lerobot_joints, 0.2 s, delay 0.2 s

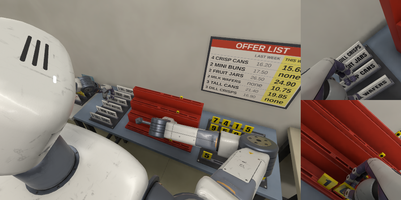R joints 66 26 -96 115 -157 86 -86, 478 -15 888, 6 2 -100, 100 3 6, 2, tips 15 38 125, 23 55 126, 6 55 126, -10 41 59, -22 40 54. L joints 78 73 -101 98 55 -36 44, 572 412 905, 3 0 -100, -100 1 -3, 25, tips 15 -27 124, 24 -68 125, 6 -67 125, -10 -40 66, -21 -39 60. Torso joints 744. Base. Camera 25 -206 1571, 64 37 -67, 44 -90 -8
{"right_j1.pos": 66.3, "right_j2.pos": 25.6, "right_j3.pos": -96.4, "right_j4.pos": 115.3, "right_j5.pos": -157.0, "right_j6.pos": 85.5, "right_j7.pos": -85.5, "right_grip.pos": 2, "right_thumb_x.pos": 15.1, "right_thumb_y.pos": 37.8, "right_thumb_z.pos": 124.7, "right_index_x.pos": 23.3, "right_index_y.pos": 55.4, "right_index_z.pos": 125.8, "right_middle_x.pos": 6.3, "right_middle_y.pos": 54.7, "right_middle_z.pos": 125.6, "right_ring_x.pos": -9.8, "right_ring_y.pos": 40.8, "right_ring_z.pos": 59.4, "right_little_x.pos": -21.5, "right_little_y.pos": 40.2, "right_little_z.pos": 53.7, "left_j1.pos": 78.3, "left_j2.pos": 72.5, "left_j3.pos": -101.0, "left_j4.pos": 97.7, "left_j5.pos": 54.9, "left_j6.pos": -36.2, "left_j7.pos": 44.3, "left_grip.pos": 26, "left_thumb_x.pos": 15.1, "left_thumb_y.pos": -26.7, "left_thumb_z.pos": 124.5, "left_index_x.pos": 23.7, "left_index_y.pos": -67.5, "left_index_z.pos": 125.4, "left_middle_x.pos": 5.8, "left_middle_y.pos": -66.7, "left_middle_z.pos": 125.2, "left_ring_x.pos": -9.6, "left_ring_y.pos": -40.3, "left_ring_z.pos": 66.0, "left_little_x.pos": -21.3, "left_little_y.pos": -39.2, "left_little_z.pos": 59.7, "t1.pos": 743.8, "forward.pos": 0.0, "left.pos": 0.0, "turn_left.pos": 0.0}

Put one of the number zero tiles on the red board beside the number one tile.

{"right_j1.pos": 65.7, "right_j2.pos": 25.6, "right_j3.pos": -97.1, "right_j4.pos": 114.7, "right_j5.pos": -157.8, "right_j6.pos": 84.6, "right_j7.pos": -85.5, "right_grip.pos": 0, "right_thumb_x.pos": 15.8, "right_thumb_y.pos": 45.6, "right_thumb_z.pos": 122.1, "right_index_x.pos": 22.6, "right_index_y.pos": 52.0, "right_index_z.pos": 124.7, "right_middle_x.pos": 6.0, "right_middle_y.pos": 51.2, "right_middle_z.pos": 124.0, "right_ring_x.pos": -9.9, "right_ring_y.pos": 40.5, "right_ring_z.pos": 60.0, "right_little_x.pos": -21.3, "right_little_y.pos": 40.2, "right_little_z.pos": 53.6, "left_j1.pos": 78.3, "left_j2.pos": 72.5, "left_j3.pos": -101.0, "left_j4.pos": 97.8, "left_j5.pos": 54.8, "left_j6.pos": -36.2, "left_j7.pos": 44.4, "left_grip.pos": 27, "left_thumb_x.pos": 15.0, "left_thumb_y.pos": -26.6, "left_thumb_z.pos": 124.5, "left_index_x.pos": 23.8, "left_index_y.pos": -66.6, "left_index_z.pos": 125.6, "left_middle_x.pos": 5.8, "left_middle_y.pos": -66.8, "left_middle_z.pos": 125.3, "left_ring_x.pos": -9.7, "left_ring_y.pos": -40.3, "left_ring_z.pos": 66.2, "left_little_x.pos": -21.2, "left_little_y.pos": -39.2, "left_little_z.pos": 60.3, "t1.pos": 743.8, "forward.pos": 0.0, "left.pos": 0.0, "turn_left.pos": 0.0}
